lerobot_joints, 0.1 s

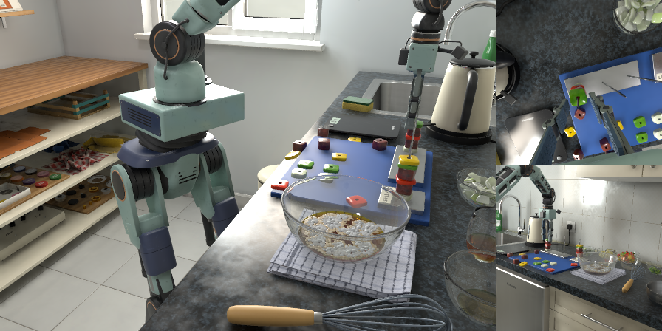R joints -24 44 25 76 -19 64 26, 492 373 113, 0 0 -100, 42 -91 0, 48. Torso joints 418. Base. Camera 966 -628 442, -67 62 -41, 68 73 0
{"j1.pos": -23.9, "j2.pos": 44.4, "j3.pos": 24.9, "j4.pos": 75.7, "j5.pos": -19.3, "j6.pos": 64.1, "j7.pos": 26.0, "grip.pos": 35, "t1.pos": 418.5, "forward.pos": 0.0, "left.pos": 0.0, "turn_left.pos": 0.0}

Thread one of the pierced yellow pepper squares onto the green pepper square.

{"j1.pos": -23.9, "j2.pos": 38.8, "j3.pos": 24.5, "j4.pos": 85.2, "j5.pos": -17.6, "j6.pos": 59.6, "j7.pos": 31.9, "grip.pos": 31, "t1.pos": 418.5, "forward.pos": 0.0, "left.pos": 0.0, "turn_left.pos": 0.0}
